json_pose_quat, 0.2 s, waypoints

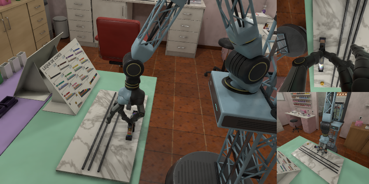R 541 184 109, 1 0 -100, 100 0 1, 0, tips 0 -10 175, 30 95 176, 0 9 178, -30 96 176. Camera 421 944 778, 10 -82 -56, -99 -15 5
{"arm": {"position": [0.541, 0.184, 0.109], "rotation": [0.002, 0.706, 0.708, 0.004], "gripper": 0.000, "thumb": [0.000, -0.010, 0.175], "index": [0.030, 0.095, 0.176], "middle": [0.000, 0.009, 0.178], "ring": [-0.030, 0.096, 0.176]}}

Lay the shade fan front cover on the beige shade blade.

{"arm": {"position": [0.541, 0.185, 0.103], "rotation": [0.002, 0.706, 0.708, 0.005], "thumb": [0.000, 0.007, 0.166], "middle": [0.000, -0.020, 0.162]}}
